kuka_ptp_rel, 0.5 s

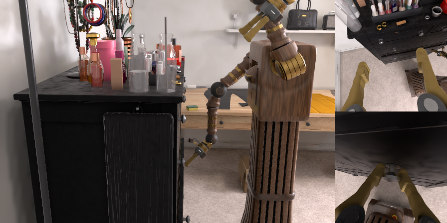R joints 56 -4 -1 55 -19 49 33, 467 -137 90, 69 31 -65, 0 -90 -44, 28. L joints 154 -11 -99 110 66 -100 83, 281 480 871, 68 -10 -73, -1 -99 13, 100. Torso joints 577. Camera 485 1637 926, 5 -96 -28, -100 -6 0

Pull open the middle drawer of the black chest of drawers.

R: PTP_REL {A1 -2.51, A2 -0.63, A3 0.08, A4 14.10, A5 3.45, A6 15.73, A7 -5.96}
R: GRIP(0.0)
L: PTP_REL {A1 -0.14, A2 0.01, A3 0.12, A4 0.00, A5 0.14, A6 0.08, A7 0.05}
